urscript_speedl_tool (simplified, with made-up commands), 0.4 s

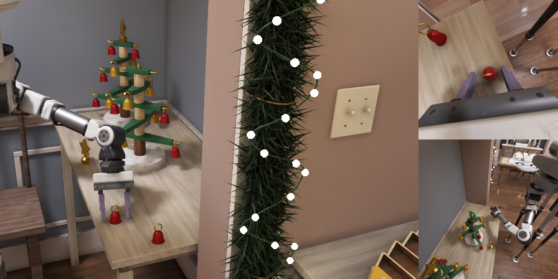R -230 782 1195, 11 86 -49, -97 0 -23, 56. Base. Camera 800, 2 41 91, 100 -4 0

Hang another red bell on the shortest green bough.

speedl(in_tool([0.001, 0.001, 0.000, 0.00, -0.01, 0.00]), a=5)
rq_move(218)
set_base([0.000, 0.000, 0.000])
